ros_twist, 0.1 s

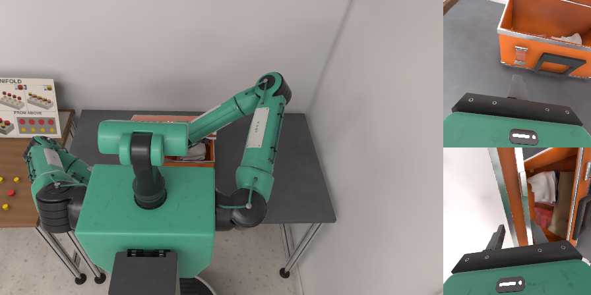R 571 -47 283, 75 2 -66, -66 -2 -75, 55. L 405 129 120, 78 2 -63, 3 -100 0, 0. Base. Camera -373 -113 1329, 64 -7 -77, -2 -100 8

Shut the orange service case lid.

right_twist: {linear: {x: -0.049, y: 0.001, z: -0.083}, angular: {x: 0.00, y: -0.19, z: 0.00}}
right_gripper: {position: 0.055}
left_twist: {linear: {x: 0.000, y: 0.000, z: 0.000}, angular: {x: 0.00, y: 0.00, z: 0.00}}
left_gripper: {position: 0.000}
cmd_vel: {linear: {x: 0.000, y: 0.000}, angular: {z: 0.00}}
